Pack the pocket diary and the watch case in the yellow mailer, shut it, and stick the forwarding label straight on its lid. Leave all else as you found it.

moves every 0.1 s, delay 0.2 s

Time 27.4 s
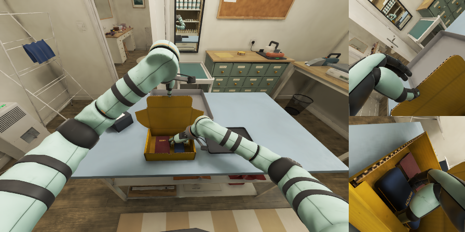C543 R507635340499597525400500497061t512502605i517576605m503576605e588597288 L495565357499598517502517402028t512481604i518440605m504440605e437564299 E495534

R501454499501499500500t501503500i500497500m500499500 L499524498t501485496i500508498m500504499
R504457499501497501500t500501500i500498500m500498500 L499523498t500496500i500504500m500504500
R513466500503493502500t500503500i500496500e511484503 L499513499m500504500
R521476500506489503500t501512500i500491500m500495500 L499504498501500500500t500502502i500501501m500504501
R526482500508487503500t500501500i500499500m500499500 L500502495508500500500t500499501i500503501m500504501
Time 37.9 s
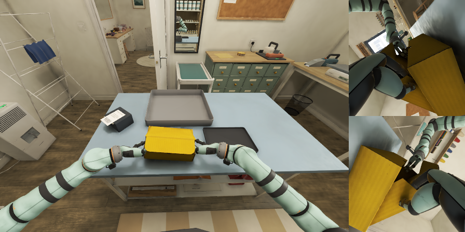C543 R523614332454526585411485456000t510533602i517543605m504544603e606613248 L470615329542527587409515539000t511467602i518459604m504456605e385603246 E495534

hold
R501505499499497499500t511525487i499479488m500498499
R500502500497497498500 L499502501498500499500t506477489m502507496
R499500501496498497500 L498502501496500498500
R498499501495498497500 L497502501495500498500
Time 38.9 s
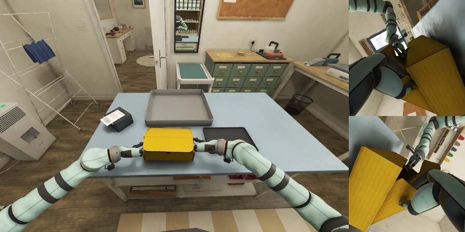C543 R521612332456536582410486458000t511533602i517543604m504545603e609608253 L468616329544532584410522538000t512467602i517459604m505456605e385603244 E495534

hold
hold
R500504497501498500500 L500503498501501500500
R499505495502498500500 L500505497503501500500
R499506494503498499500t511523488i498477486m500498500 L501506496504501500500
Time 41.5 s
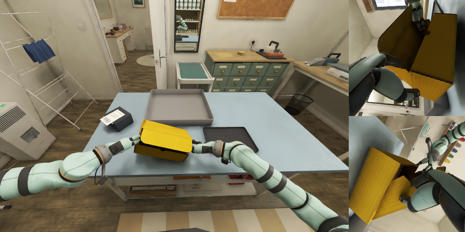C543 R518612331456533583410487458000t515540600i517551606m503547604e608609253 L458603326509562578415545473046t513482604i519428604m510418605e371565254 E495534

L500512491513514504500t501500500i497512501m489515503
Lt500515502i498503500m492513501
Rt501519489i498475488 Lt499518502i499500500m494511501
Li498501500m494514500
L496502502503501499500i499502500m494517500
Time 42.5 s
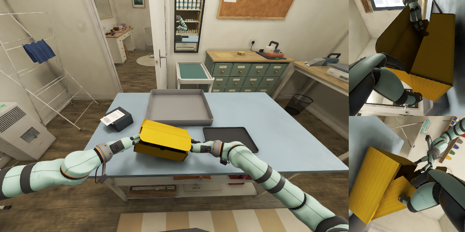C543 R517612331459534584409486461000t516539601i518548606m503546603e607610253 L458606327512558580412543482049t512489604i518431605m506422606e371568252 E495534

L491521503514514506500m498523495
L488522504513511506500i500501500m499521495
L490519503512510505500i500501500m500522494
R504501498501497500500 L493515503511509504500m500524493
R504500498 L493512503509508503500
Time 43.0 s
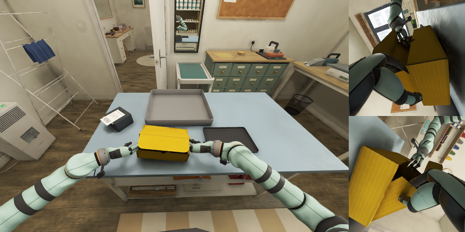C543 R517612331459534584409487461000t516539601i518548606m503547604e607610254 L456615328532538587408533520047t513489604i517431605m502427606e381602235 E495534

L494509502507506502500i500506500m501525492
L498506501505504501500i501507500m502526492
L505503500i501508500m502526491
L511500500i500508500m502525491
L513498500i500504499
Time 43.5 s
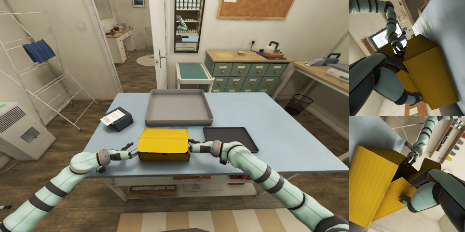C543 R517612332459533585409487461000t515538601i518547606m503548604e607610253 L457620329543528586410523538047t513489604i518429605m501429606e387609235 E495534

L512497500i500498500
L510496500i500496500m502510496e503501505
L506497500m501505497
Lm501502499
Rt502518490i498480490m501494497 Lm500498500
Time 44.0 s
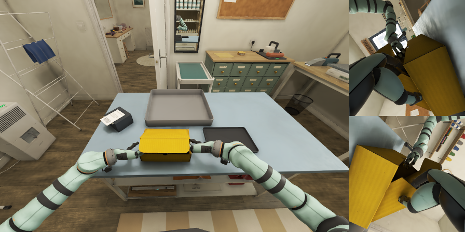C543 R518612331458533584409487460000t515537601i518546605m503547604e607610253 L464619329543527586410523538034t513489604i518434605m503449599e388610237 E495534

Rt501513494i498484493m501496498 L500500500m501496502
Lm501493503
L500501499m500487505
Rt501517492i497482492 Lm499487505
Rt502520489i496480490m500494497 Lm499490503
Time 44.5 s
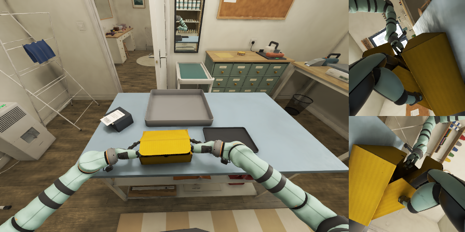C543 R518612331457533584410487459000t515537601i519546606m504547604e608609253 L464618329543527586410523538036t513489604i518433605m504446600e389610238 E495534

Rt502522487i497478489m500493496 L501501500
Rt502520489i498480490m500494497
Rt501514493i498484493m500496498
L500501499
Rt502515492
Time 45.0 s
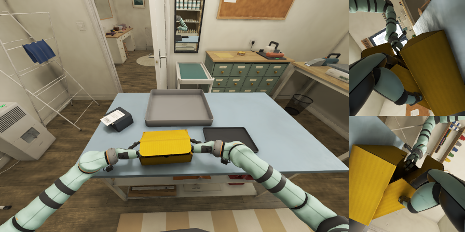C543 R518612331457533584410487459000t515537601i518545606m504547604e608609253 L464619329543527586410523538043t513489604i518433605m503433605e389610238 E495534

Rt502519490i495482491m500495497
Rt502522488i494481490m500494497
Rt502523487i495479489 L500501498
Rt502517491i497483492m500496498 L501499489
Rt502514493i498485493m500497498 L501497479
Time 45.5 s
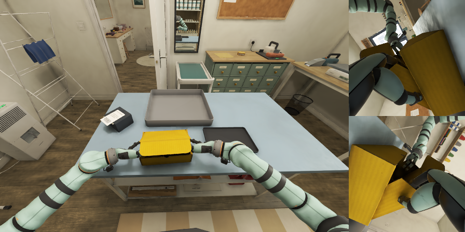C543 R518612331457533584410487459000t515536601i519545606m504547604e608609254 L465619329543527586410523538043t513489604i518433605m503432605e389610238 E495534

L499497475
L495497476
L488494480497496498500
L480491486493491495500t500501500i500499500
L477486493489486493500
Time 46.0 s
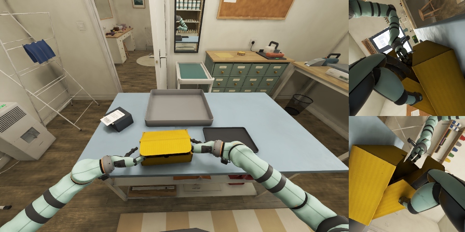C543 R518612331457533584410487458000t513536601i514545605m503547604e608609254 L464617319543528586410523537043t513489604i518433605m503432605e385608230 E495534

L478483500485482492500m500499500
L488481504484482490500
L494482507486483490500e469414546
L492483510486482491500t500501500i500499500
Rt504517492i502483493 L492482512484480491500
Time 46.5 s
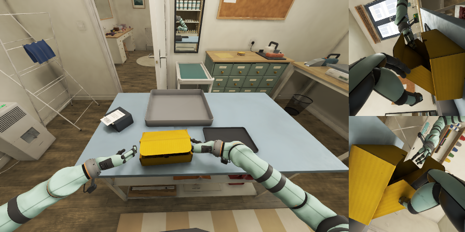C543 R518612332457533584410487458000t513536601i514545605m503547604e608609254 L453609317524544587409540505045t513490604i518432605m503432605e370586231 E495534

Rt505519490i502481491m500496498 L493480513482478491500m500499500
Rt505522488i501480490m500494498 L494481513482478490500
Rt504523486i498480489m501494497 L498482511482479490500t500501500i500499500
Rt504523487 L506482510482479490500
L517483507482479490500m500499500
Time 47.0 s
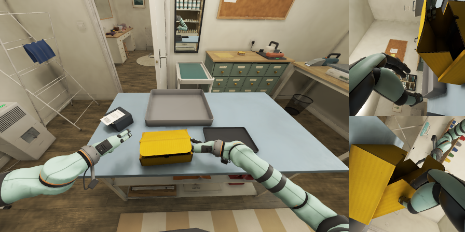C543 R518612331457533584410487458000t514536601i517545606m503547604e608609254 L448599324502567574425550457047t513490604i518431605m503431605e368562246 E495534

L529486503482479490500e528504552
L538488501482478490500t500501500i500499500e539505561
L542488501482478490500e548501561
L542489500483480490500e552494554
L542492498484481491500e552487546
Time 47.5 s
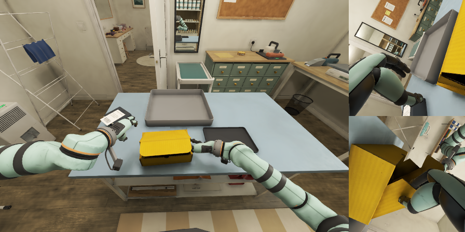C543 R518612331457533584410487458000t514537601i519545605m504547604e608609254 L459591326492589545461538417049t513491604i518430605m503430605e380562270 E495534

L541498496486483492500
L540504493489486494500
L539510491490488495500t500501500m500499500
L539512491491489495500
L531510492493492495500
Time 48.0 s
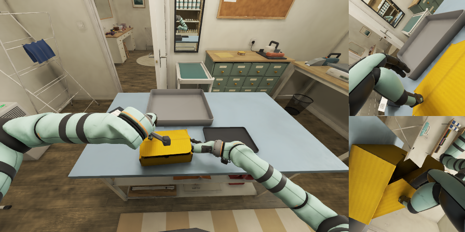C543 R518612331457533584410487458000t514537601i519545605m504547604e608609253 L482589324497599516497516401049t512492604i518430605m503430605e408557292 E495534

L514505495
L502502498499499499500
hold
Rt505522487
hold
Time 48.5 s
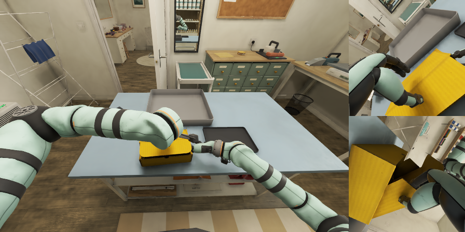C543 R518612331456533584410487458000t515537601i519545606m504547604e607609253 L494593321501600505510505401051t512493604i518430605m503429605e421554298 E495534

hold
L499500499
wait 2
L499506498495500500500
L500512497490500500500
L501514497489500499500
Rt504517491i498484493m500495498 L500512497489499499500
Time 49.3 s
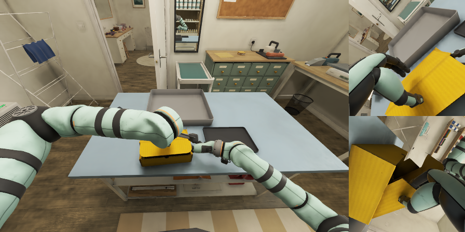C543 R518612331456533584410487458000t515537601i519545606m504547604e608609254 L494594320501600502509502400051t512493604i518430605m503429605e421555298 E495534

Rt501506497i499495498m500498499 L499508498
Rt500499500i501500500m500501500 L499503499498500500500
Rt501499500i502501500m500501500
Rt501498500i501501500m500502500
Rt501498500i501502500m500502500
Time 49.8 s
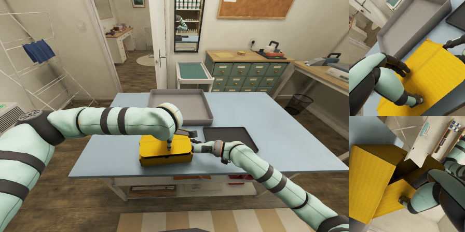C543 R518612331456533584410487458000t514536601i518547606m504548604e608609253 L495599319502599487510487401051t512493604i518430605m503429605e422557297 E495534

Rm500502500
Rm500500499
R499501497m500499500
R500503489t499498501i500503499m500500501
R500505481
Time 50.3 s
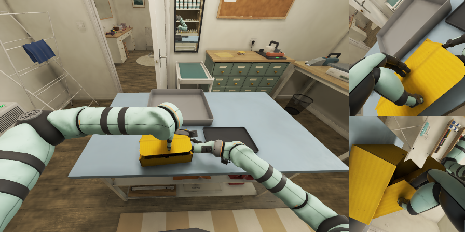C543 R518612331456533584410487458004t515533601i519549606m504551604e608609253 L495598319502599487510487401051t512493604i518430605m503429605e422557297 E495534

R500505478
R500506477t498494502i499500500m499501500
R500505477499502499500t498495502i499500500
R498504479498504498500t499495502i499499500m500499500e496508481 L500501499501500500500
R495502483497508496500t500504499i499497499m500498499e481520479 L500502498507500501500e501503500
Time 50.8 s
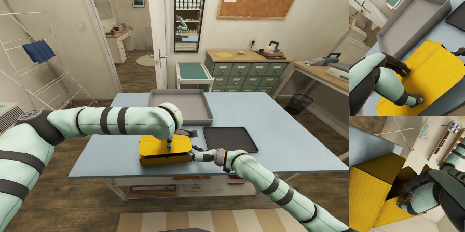C543 R518614322457533584410487458009t514530603i519552605m504551605e610610246 L495598319502599487510487401051t512493604i518429605m503429605e421557297 E495534

R493500488495513494500t500502500i500499500m500498500e467529479 L499503497512500501500
R493499491494516493500t500505499i500498500m500499500e458531483 L499502498511500501500
R493499493494517492500t501512496i500493498m500497499e454528488 L499500500507500501500
R492499495494517492500t500501500i500499500m500501500e451523493 L499496504501500500500
R492498497494517493500t501505498i500497499m500498499e449519498 L498492507495500499500
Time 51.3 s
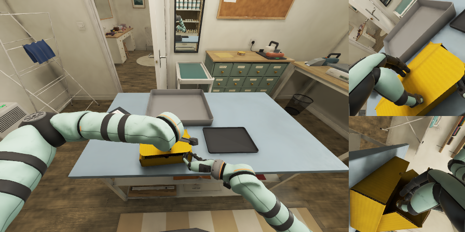C543 R516615314476543587403493477007t513529604i518550605m503549605e597621234 L495599319500600500510500401051t513493604i518429605m503429605e422559298 E495534

R491498498494516493500t499495502i500502501m500500501e448515503 L498492508492500499500
R490498500494516493500t500499500i500501500e453511512 L499491509492500499500
R490497501494517493500t501508497i499494498m500497499e461505521 L499491509492500499500
R490497501494517492500t500501501i500498501m500496500e465501525 L499492508492500499500
R491498501494516492500m500496500e466499525 L499495504495500499500
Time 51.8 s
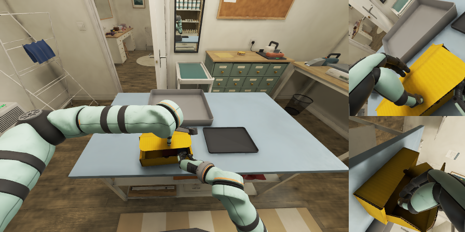C543 R514614313510554584401505509002t513533603i518547604m503548605e571631232 L495595323501600492510492401051t512493604i518429605m503429605e422557298 E495534

R492498500494515493500i500498501m500497501e467498523
R494499499496509496500t500502501i500496500m500497500e477498515
R498500499499503499500m500498500 L500500499
Rt501506498i500495498m500498499
Rt502516493i499488495m500494497
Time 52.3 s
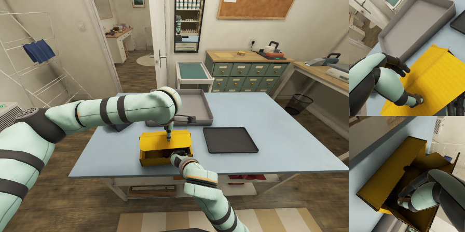C543 R510613313539559571408519534000t513534604i518544606m503543605e556631243 L494593325502599484510484402051t512493604i518429605m503429605e422556298 E495534

Rt501510496i499492497m500496498
Rt501502499i499497499m500499500
hold
R500502500t501502499i500497499
hold
R501501499
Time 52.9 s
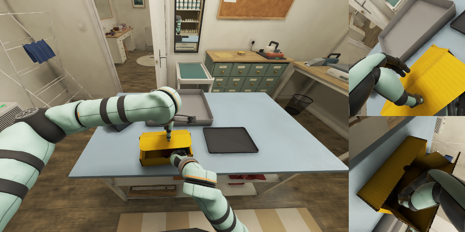C543 R510613313539559571408519534000t512535604i517543605m503541605e556631243 L494592325502599484510484402051t512493604i518429605m503429605e422556298 E495534

hold
hold
R499504503504505503500e508499507
R499507507508511506500e519498512
R499509509509511506500e520496515
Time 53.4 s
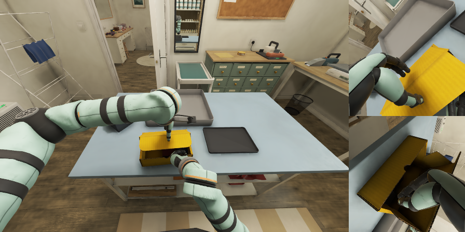C543 R510613313539559571408519534000t512535604i518542606m503541605e557631243 L494592325502599484510484402051t512493604i518429605m503429605e422556298 E495534

R499510511508509505500e517495516
R499511515505505503500e511495516
R499512518
R500513519
R500513519
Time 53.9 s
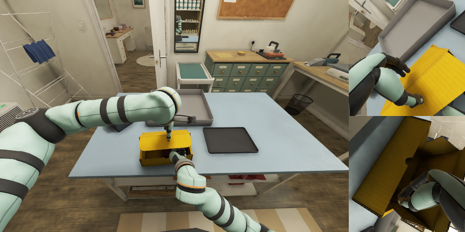C543 R510617320546553571414505551000t512535604i518542606m503541605e566629250 L494593325502599484510484402051t512493604i518429605m503429605e422556298 E495534

R500513518
R500512517
R500511516
R500510514
R499509513
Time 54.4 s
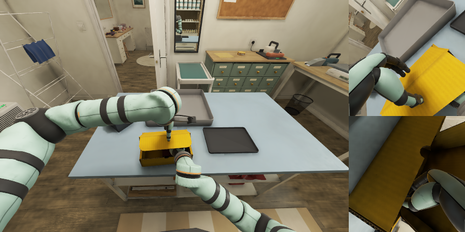C543 R510624331546553571414505551000t512535604i518542606m503541605e569627256 L494593325502599484510484402051t512493604i518429605m503429605e422556298 E495534

R499509512
R499508508
R499508503
R497508501t501504499
R494507500t501504499i501501500
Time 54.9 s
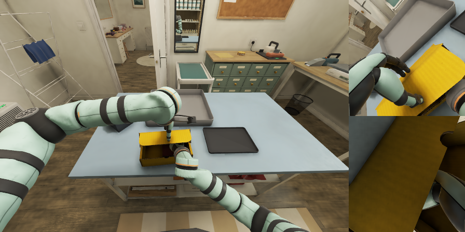C543 R510628338546552572414505551000t512534604i518540605m503541605e570625261 L494592325502599484510484402051t512493604i518429605m503429605e422556298 E495534

R492507499
R490506498i501504501
R489506497t502505498i501505502
R489506497
R490505498e494499504
